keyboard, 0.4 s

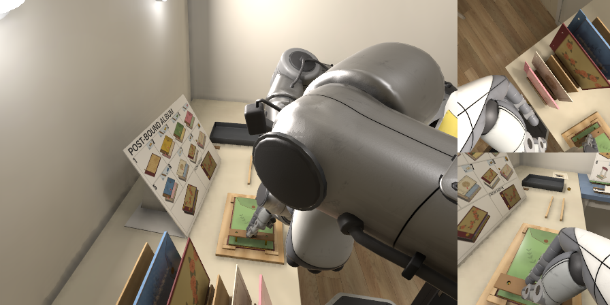R 79 545 517, -47 88 -1, 16 10 98, 0, tips 16 37 135, 18 55 135, 7 48 73, -11 44 65. L 104 286 283, 9 65 76, 7 -76 64, 10, tips 15 -31 134, 17 -69 135, 7 -47 80, -11 -43 71. Base. Camera 1411, 2 52 86, 100 -4 0

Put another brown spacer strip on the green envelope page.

R> f3
